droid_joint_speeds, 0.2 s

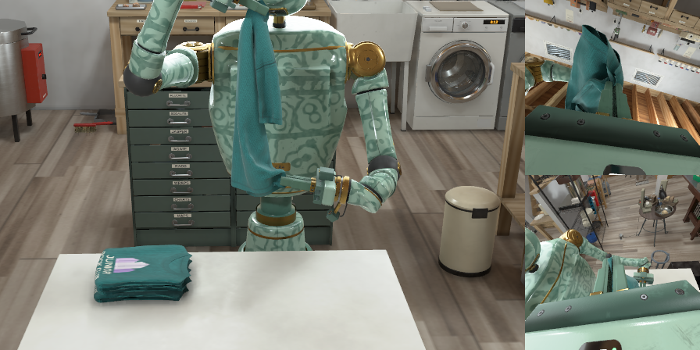R joints 96 22 -25 91 160 -117 29, 363 -61 1488, -18 87 -46, 98 19 -1, 4. L joints 26 11 -20 89 138 -90 -48, 434 -4 1088, -12 -98 14, 99 -12 -1, 3. Torso joints 404. Base. Camera 2116 -125 1803, -92 4 -38, 4 100 1

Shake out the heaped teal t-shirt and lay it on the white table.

[-0.11, 0.22, -0.04, 0.28, -0.11, 0.02, 0.11, 0.97, 0.15, 0.43, 0.02, 0.46, -0.20, 0.12, 0.47, 0.95, 0.000, 0.000, 0.000, 0.00]
